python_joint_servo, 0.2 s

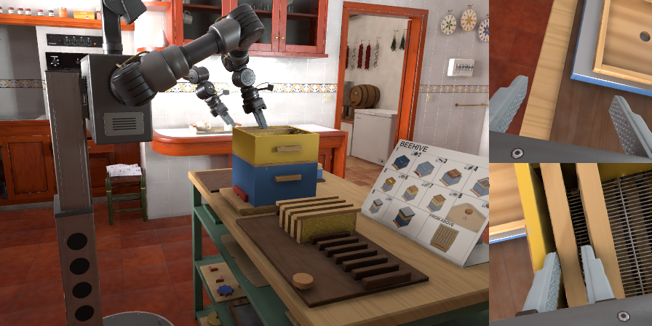R joints 120 8 -118 100 -65 1 8, 595 -89 286, 42 -5 -91, -12 -99 0, 24. L joints 111 47 -117 110 -51 -21 -38, 632 299 251, 61 -9 -79, -13 -99 2, 86. Torso joints 825. Base. Camera -129 -1323 470, 45 86 -23, 89 -46 1
right.servo_j([2.100, 0.133, -2.052, 1.747, -1.143, 0.013, 0.135])
right.gripper.move(0.024)
left.servo_j([1.944, 0.813, -2.038, 1.923, -0.898, -0.359, -0.660])
left.gripper.move(0.086)
torso.move(0.825)
base.move(0.000, 0.000, 0.000)

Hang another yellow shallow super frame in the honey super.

right.servo_j([2.151, 0.191, -2.036, 1.780, -1.167, 0.050, 0.114])
right.gripper.move(0.031)
left.servo_j([1.946, 0.811, -2.037, 1.926, -0.901, -0.361, -0.655])
base.move(0.000, 0.000, -0.001)
